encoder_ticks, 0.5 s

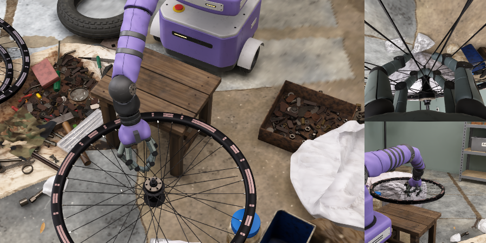R joints 0 81 21 41 -1 44 -135, 793 172 303, 25 35 -90, -73 68 6, 39, tips 18 -35 146, 18 20 145, -18 5 145, -18 -5 145. Torso joints 80. Camera 1552 693 1642, -56 -29 -78, -46 89 0
2047,2964,2291,2512,2035,2543,511,39,18,-35,146,18,20,145,-18,5,145,-18,-5,145,80

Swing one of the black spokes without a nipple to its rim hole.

2047,2977,2296,2482,2033,2567,495,14,18,-18,143,18,5,141,-18,-16,136,-18,16,136,80
